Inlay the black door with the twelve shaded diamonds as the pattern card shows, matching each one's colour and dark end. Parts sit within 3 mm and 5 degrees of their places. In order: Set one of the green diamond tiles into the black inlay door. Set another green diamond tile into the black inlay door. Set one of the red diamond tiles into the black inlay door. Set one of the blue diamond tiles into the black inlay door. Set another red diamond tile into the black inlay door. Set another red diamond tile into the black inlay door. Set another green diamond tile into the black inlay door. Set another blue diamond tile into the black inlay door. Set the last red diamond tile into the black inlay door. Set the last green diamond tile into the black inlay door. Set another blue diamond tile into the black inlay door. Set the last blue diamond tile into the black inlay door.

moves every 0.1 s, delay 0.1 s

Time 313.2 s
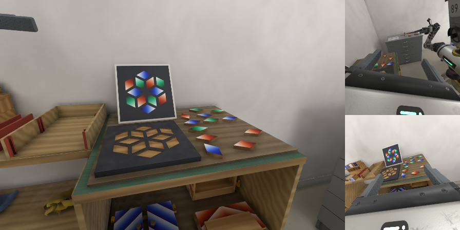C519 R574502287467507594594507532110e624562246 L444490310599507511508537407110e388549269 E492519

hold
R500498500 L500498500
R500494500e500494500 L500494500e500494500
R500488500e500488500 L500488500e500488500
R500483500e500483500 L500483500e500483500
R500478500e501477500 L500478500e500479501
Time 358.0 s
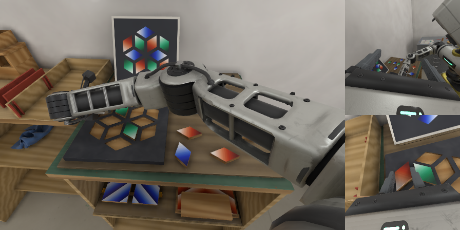C543 R438594366504562579600500495042e505542314 L422480294592507539534537414110e380540238 E475543

R500506500
R500505500
R500504500
R500503500
R500502500
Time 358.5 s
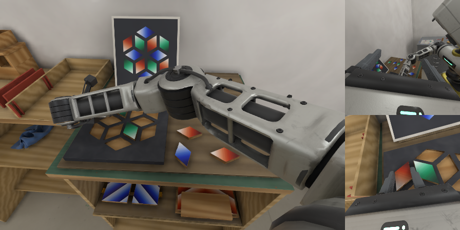C543 R438597366504562579600500495042e505543314 L422480294592507539534537414110e380540238 E475543

hold
hold
R500501500500500500510
R500501500500500500504
R500497500
R500490500
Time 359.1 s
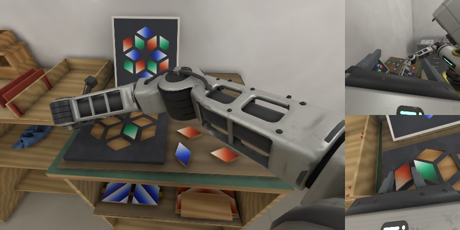C543 R438597366504562579600500495046e505543314 L422480294592507539534537414110e380540238 E475543

R504485501
R511483504500498500500
R522484507500496500511
R534486511500494500500
R543489513500492500500
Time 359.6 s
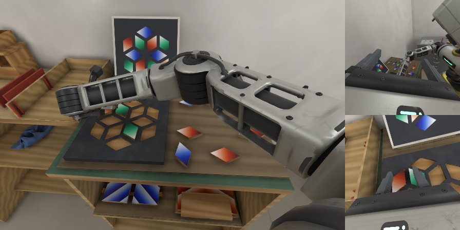C543 R447588369499561579600500501057e517537322 L422480294592507539534537414110e380540238 E475543

R548492515500491500500
R551495515500490500500
R552497515500490500500e565490509
R552498515500490500500e562491503
R551500515500490499500e562492497
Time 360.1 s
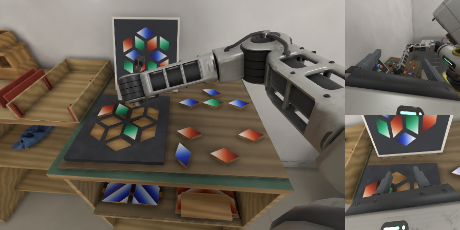C543 R474586377484561578598501519057e552532330 L422481294592507539534537414110e380540238 E475543

R551502515499491499500e560494492
R551499516500491500500e558495486
R552501515500490500500e556498482
R552503514500490500500e553498478
R552504514500490500500e547498476
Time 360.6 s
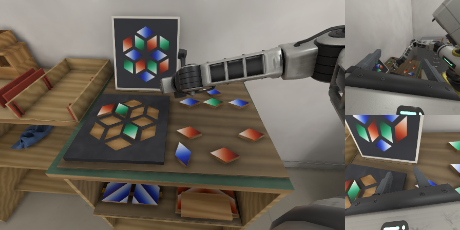C543 R502586385471561573593500537057e583529321 L422480294592507539534537414110e380540238 E475543

R551504514499490500500e541497475 Le500500500
R551504515500491500500e534497475
R551506515500490500500
R547507513499491500500
R539506511500493500500
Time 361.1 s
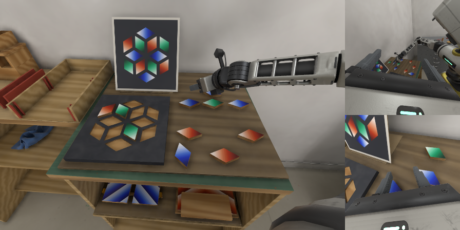C543 R530590392458562566585501553057e600528309 L422481294592507539534537414110e380540238 E475543

R532506509501494500500e509502490
R526507507500495500500e508506492
R520507506500496499500e505507495
R512506504500497499500
R506505501500498500500
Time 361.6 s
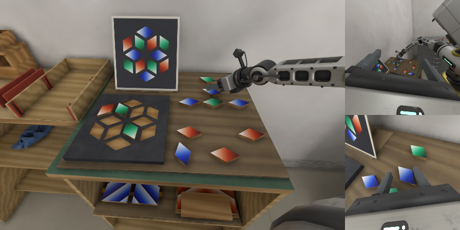C543 R542592396453562563580500560057e604529305 L422480294592507539534537414110e380539239 E475543

R502503500
hold
hold
hold
R500501501
R498504503
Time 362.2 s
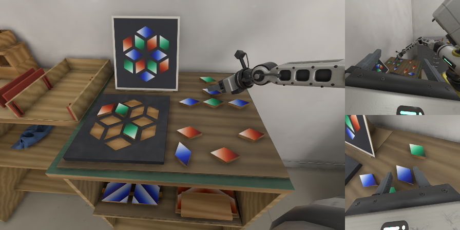C543 R543593396452562563580500561057e604530305 L422480294592507539534537414110e380540239 E475543

R495507506
R495509506
R497509504
R499509502 L500500500
R500509501
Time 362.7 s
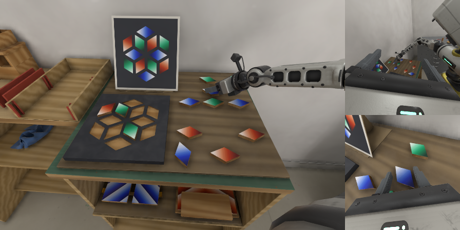C543 R541598398452562563580500561057e600531309 L422480294592507539534537414110e380540239 E475543

R500507500
R500504500
hold
hold
hold
R500500500500499500475
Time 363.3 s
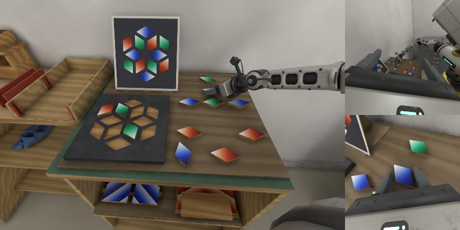C543 R541600398452562563580500560057e600532309 L422480294592507539534537414110e380540239 E475543

hold
hold
hold
R500496500
R500489500
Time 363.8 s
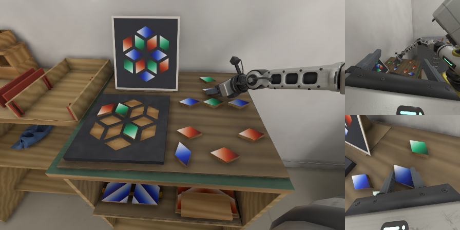C543 R541599398452562562579500561042e600532309 L422480294592507539534537414110e380540239 E475543

R496482499
R491479497
R481480495500498500500
R468482492500496500500
R457486489500495500500
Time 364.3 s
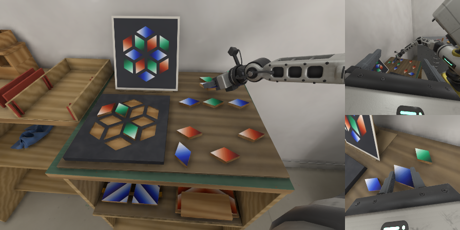C543 R533589396450562561577500563042e600528309 L422480294592507539534537414110e380540239 E475543

R451489487500494500500
R448492487500493500500
R447495486500493500500e478495517
R447497486500494500500e475498518
R447497486500494500500e474500517
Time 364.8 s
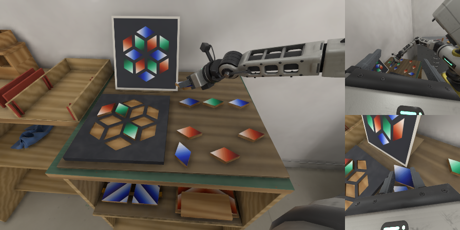C543 R505585389443562555569500572042e590526317 L422480294592507539534537414110e380540239 E475543

R448500486500494500500e473502516
R448501486500494501500e470504516
R448503486500494500500e467503515
R447504486500493500500
R451505487500494500500
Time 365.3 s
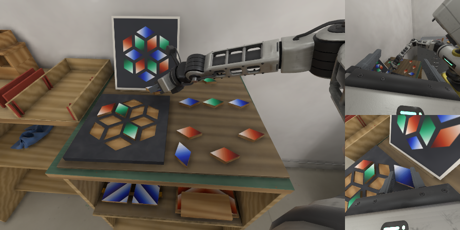C543 R477586381437562547560500580042e572527326 L422480294592507539534537414110e380539239 E475543

R457507488500495500500
R466509490500496500500
R474509493500497501500e478504504
R483508496500498501500e486504502
R492508498e492504501
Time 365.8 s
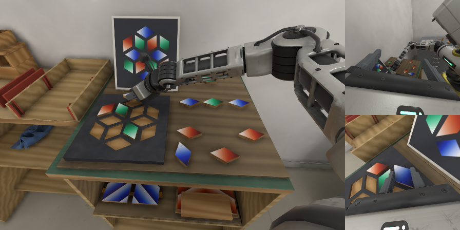C543 R459591377434561543555500584042e559532329 L422480294592507539534537414110e380540238 E475543

R497506499e498505500
hold
hold
hold
hold
R500503500
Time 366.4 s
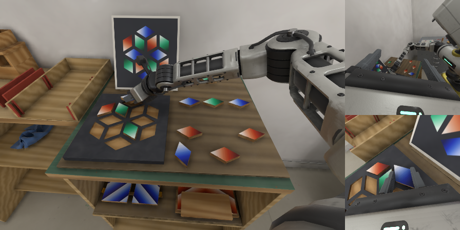C543 R458592377434561543554501584042e558532329 L422480294592507539534537414110e380539239 E475543

R500507500500499500500
R499508500
R500507501
R500505500
R500505500
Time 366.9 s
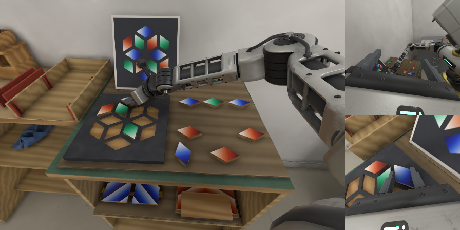C543 R458595377433561542554501584042e557534329 L422480294592507539534537414110e380539239 E475543

R500505500
R500504500
hold
hold
R500501500500500500510
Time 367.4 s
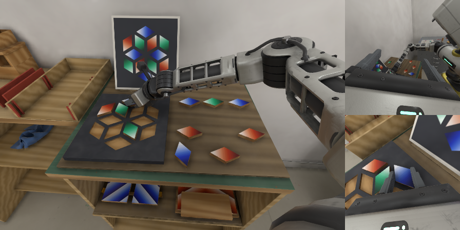C543 R458596377433561542554500584042e557535329 L422480294592507539534537414110e380539239 E475543

R500501500500500500504
R500497500
R500490500
R504485499
R511483496
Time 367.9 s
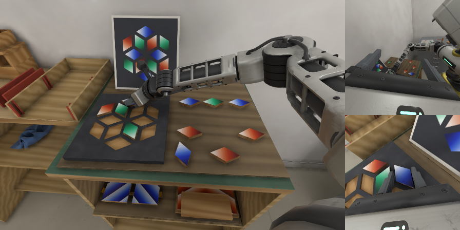C543 R458594377433561542554500584046e559534329 L422480294592507539534537414110e380539239 E475543

R522483492500500499511e525486496
R534486487e536486493
R543490483499500499500
R549493481
R551495480
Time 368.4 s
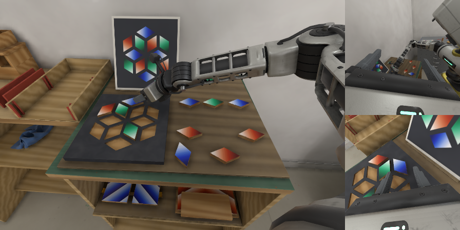C543 R475587370434562542554500584057e579528323 L422480294592507539534537414110e380540238 E475543

R552497480499499499500
R552499479
R552499480499499499500e544496464
R553501480
R553502480499499499500
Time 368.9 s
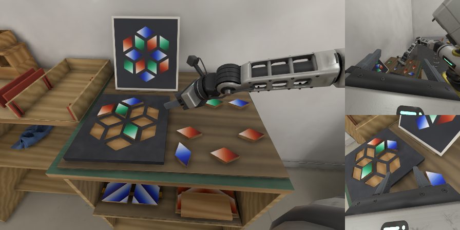C543 R504586359435564541553500585057e604528305 L422481294592507539534537414110e380540238 E475543

R553503479
R552503480499499499500e532515445
R552504480e526519443
R552504480500499499500
R552505479500499498500
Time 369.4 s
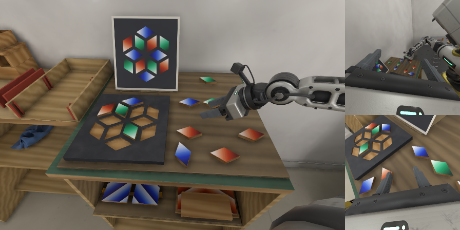C543 R532586348435565540552501585057e620535275 L422480294592507539534537414110e380540239 E475543

R552506479
R550508481499499499500e503516450
R545508484
R536509487
R527509490499500499500
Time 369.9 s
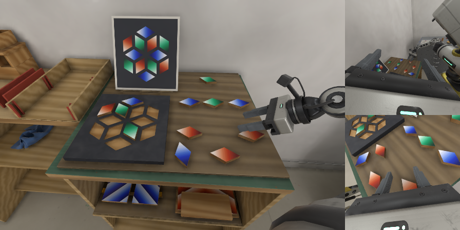C543 R558590338436566539551500586057e622542250 L422480294592507539534537414110e380540239 E475543

R518508493
R511507496
R506505498
hold
hold
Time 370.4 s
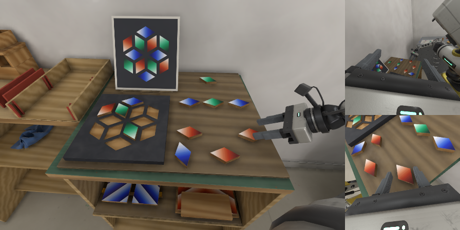C543 R565593335436567538551500586057e621543247 L422480294592507539534537414110e380540239 E475543

hold
hold
hold
R500500501
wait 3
R497503502
R494507504
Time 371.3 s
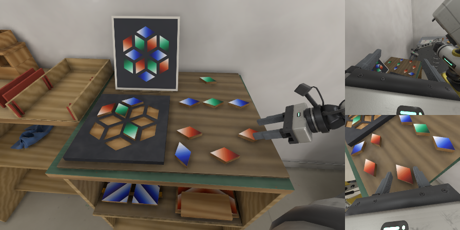C543 R565593336436567538552500586057e621543248 L422480294592507539534537414110e380540239 E475543

R494509505
R496509503e500503505
R498509501e499505503
R499509500
R500507500
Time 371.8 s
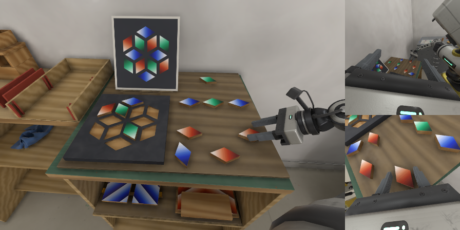C543 R563598337436567538551500586057e621544251 L422480294592507539534537414110e380540239 E475543

hold
R500501500
R500501500500500500475
hold
hold
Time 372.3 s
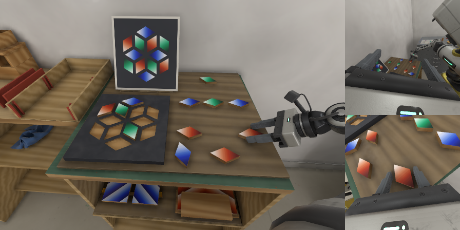C543 R562600337436567538551500586042e621544251 L422480294592507539534537414110e380540239 E475543

hold
R500498500
R500492500
R499485500500499500500
R492482500500498500500
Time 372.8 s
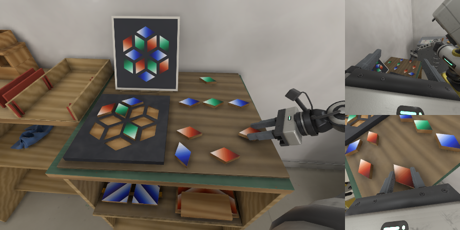C543 R562596337436567538551500586042e622543250 L422480294592507539534537414110e380540239 E475543

R483481500500496500500
R470482501500492500500
R459485501500489500500e501495529
R450488500500487500500e499492539
R446491500500486500500e495490548
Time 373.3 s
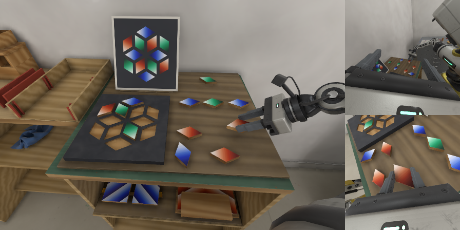C543 R545588338431567527537500593042e622540263 L422480294592507539534537414110e380540239 E475543

R444494500500486500500
R444494501501486500500
R444496500500486501500
R444497500500486501500
R444498501500486500500
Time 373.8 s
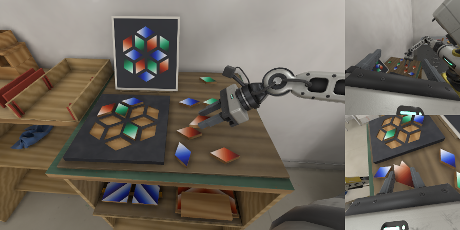C543 R514585338426567508511500599042e612530294 L422480294592507539534537414110e380540239 E475543

R444499501500486500500
R445500501500486501500
R445501501501486501500
R445502502501486500500
R445503502500486500500
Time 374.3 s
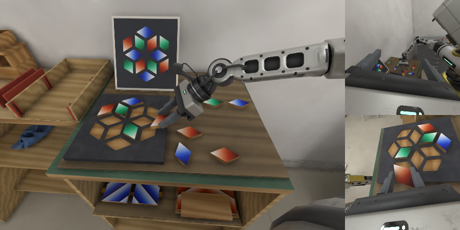C543 R484586338427567488483500599042e587525319 L422480294592507539534537414110e380540239 E475543

R445504501500486500500
R446505501500486501500
R452506501500488501500
R459507501501489500500
R468507501501492500500
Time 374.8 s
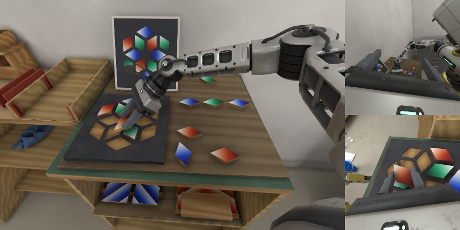C543 R457589338432567470459500591042e558532329 L422480294592507539534537414110e380540238 E475543

R477507500500495501500
R487507500500497501500
R494506501500498500500
R498504501
hold
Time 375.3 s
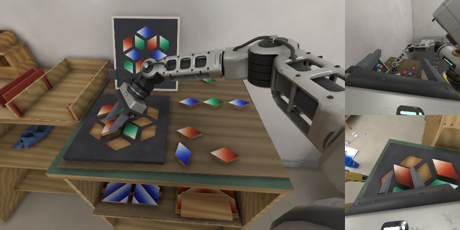C543 R449592338434567466454500589042e549536329 L422480294592507539534537414110e380540239 E475543

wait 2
R500500500
R500502500
R500505500
R500507500
R500507500
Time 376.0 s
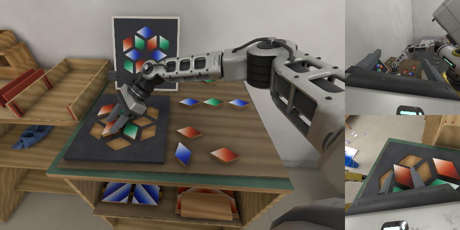C543 R449594338434567466454500589042e549537329 L422480294592507539534537414110e380540239 E475543

R500506500
R500505500
R500504500
R500504500
R500505500
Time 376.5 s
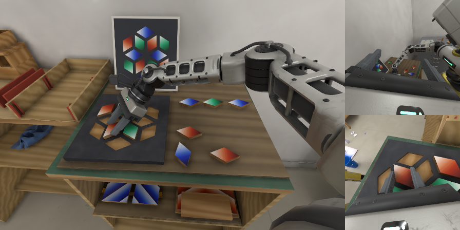C543 R449596339434567466454500589042e549538329 L422480294592507539534537414110e380540239 E475543

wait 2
R500500500
R500496500
R500494500
R500494500
Re501494500
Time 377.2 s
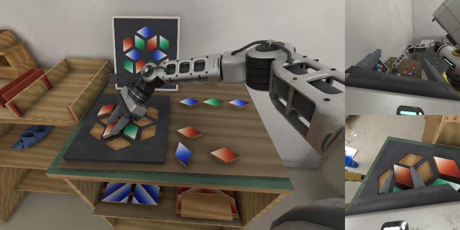C543 R449594338434567466454500589042e549537329 L422480294592507539534537414110e380540239 E475543

R500499500
hold
hold
hold
R500501500
R500503500
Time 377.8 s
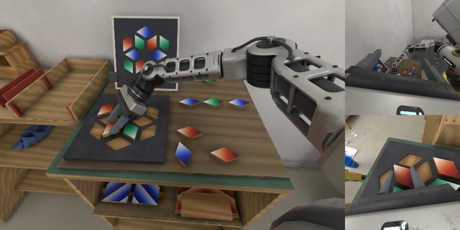C543 R449594338434567466454500589042e549536329 L422480294592507539534537414110e380539239 E475543

R500504500
R500505500
R500505500
R500505500
R500504500
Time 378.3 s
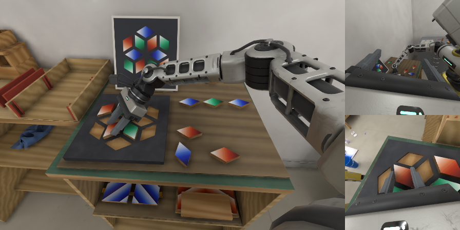C543 R449596338434567466454500589042e548537329 L422480294592507539534537414110e380540239 E475543

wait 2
R500496500
R501489500
R507481500500502500500
R517480500500505500500
R530484500500508500500
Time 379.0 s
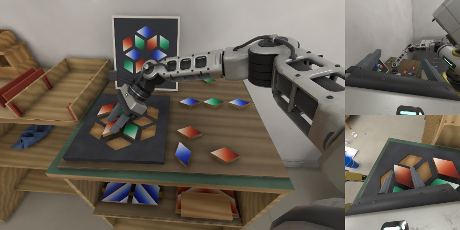C543 R452590338433567467456500590042e554533329 L422480294592507539534537414110e380539239 E475543

R541488500500510500500
R549490500500512500500
R553493500499514500500e555486482
R554496499499514500500e553488477
R555498499500514500500
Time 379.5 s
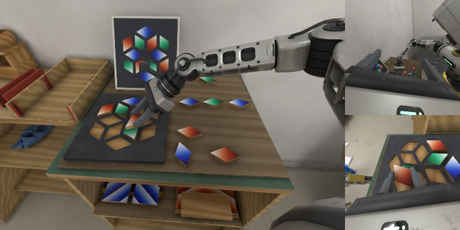C543 R476585338427567483477500597042e583526321 L422480294592507539534537414110e380540238 E475543

R555500499500514499500
R555501499500514500500
R555502499500514500500
R556503500499514500500
R556504500499514499500
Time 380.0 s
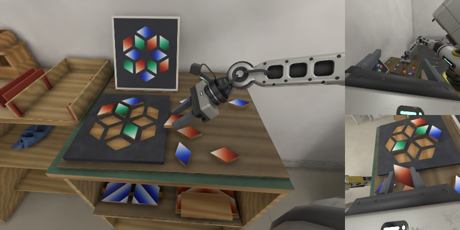C543 R506585338425566504504500600042e609528298 L422480294592507539534537414110e380540239 E475543

R556505500500514499500
R556505500500514499500
R556507500500514499500e518517444
R557508500500514500500e512516445
R555509500500513500500e507513450
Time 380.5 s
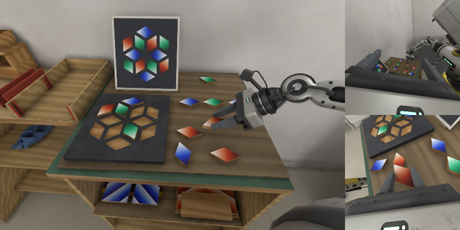C543 R536588337429567523531500595042e622538268 L422480294592507539534537414110e380540239 E475543

R550510500500512499500e503510458
R543510500500511499500
R533509500500508500500
R524509500500506500500
R514508501500504500500
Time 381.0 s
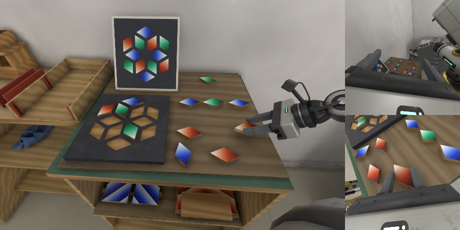C543 R560593337435567536549500587042e622541251 L422480294592507539534537414110e380540239 E475543

R507508501
R503507500
R501507500
R500507500
R499507500
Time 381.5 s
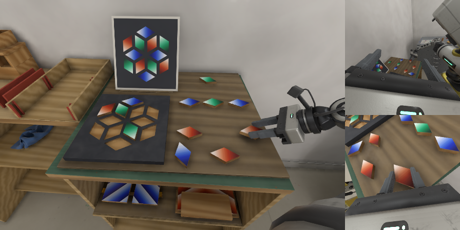C543 R563597337436567538551500586042e622542251 L422480294592507539534537414110e380540239 E475543

R499506500
R500505500
R500503500
R500502500
hold
